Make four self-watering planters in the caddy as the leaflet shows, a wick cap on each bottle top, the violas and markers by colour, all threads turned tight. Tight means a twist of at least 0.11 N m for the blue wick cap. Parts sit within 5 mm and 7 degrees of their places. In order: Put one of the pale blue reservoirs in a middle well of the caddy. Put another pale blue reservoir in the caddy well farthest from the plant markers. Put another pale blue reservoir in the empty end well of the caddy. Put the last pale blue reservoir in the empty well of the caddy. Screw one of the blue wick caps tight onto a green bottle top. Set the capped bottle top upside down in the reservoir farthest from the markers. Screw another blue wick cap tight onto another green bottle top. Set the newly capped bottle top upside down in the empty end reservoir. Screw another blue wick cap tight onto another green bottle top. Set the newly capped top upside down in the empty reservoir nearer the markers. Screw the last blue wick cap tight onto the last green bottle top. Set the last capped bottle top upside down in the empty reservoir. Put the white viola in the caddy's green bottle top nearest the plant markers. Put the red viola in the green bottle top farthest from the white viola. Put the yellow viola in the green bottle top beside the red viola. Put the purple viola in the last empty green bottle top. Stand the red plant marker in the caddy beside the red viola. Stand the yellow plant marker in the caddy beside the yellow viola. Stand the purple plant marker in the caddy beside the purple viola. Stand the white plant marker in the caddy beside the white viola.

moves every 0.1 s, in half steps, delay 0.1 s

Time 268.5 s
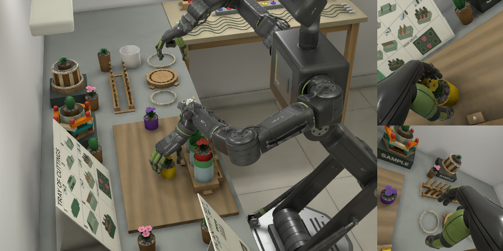C537 R470764721500600500402500521076t515501624i524592625m506592625r490540566l478539559e534729781 L467814621500600500594500534066t515493625i521412625m504413625r488412622l473410609e527751562

hold
Lt500496500i500505500m500505500r500505500l500505500
L502498499
Lt500496500i500505500m500505500l500505500
Lt500496500i500505500m500505500r500505500l500505500
Lt500496500i500505500m500505500r500505500l500505500
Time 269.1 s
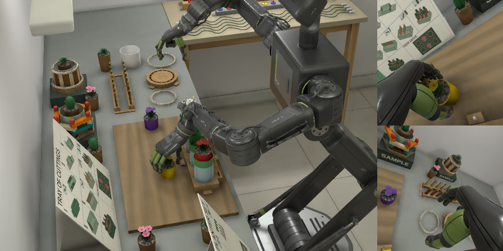C537 R470763721500600500402500521076t515501624i524592625m506592625r490540566l478539559e534729781 L467814621500600500594500534058t515490625i521417625m504417625r488416622l473416609e527751562

Lt500496500i500505500m500505500r500505500l500505500
Lt500496500i500505500m500501500r500505500l500505500
Lt500501500i500505500m500499500r500505500l500505500
Lt500497500i500501500m500501500r500505500l500503500
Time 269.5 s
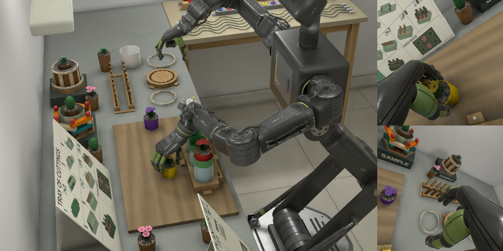C537 R470763721500600500402500521076t515501624i524592625m506592625r490540566l478539559e534729781 L467814621500600500594500534051t515488625i521422625m504421625r488422622l473422609e527751562

Lt500492499i499503499m500503499
Lt500489499
Li500504499m500503499r500501500l500501500
L502490499i500505500m500504500r500501500
